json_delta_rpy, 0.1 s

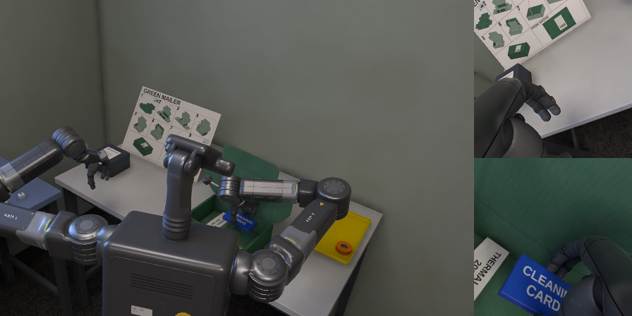R 459 -110 90, 4 -2 -100, 90 -43 4, 50, tips 15 11 125, 24 76 125, 7 76 125, -10 43 56, -22 42 51. L 402 369 177, -1 0 -100, -98 17 1, 48, tips 15 -15 124, 24 -78 126, 6 -78 125, -10 -40 66, -22 -39 60. Base. Camera -678 -199 1016, 85 9 -52, 17 -98 10

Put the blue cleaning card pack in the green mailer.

{"right": {"position": {"x": -0.3, "y": -0.2, "z": -15.3}, "grip": 0.36}}
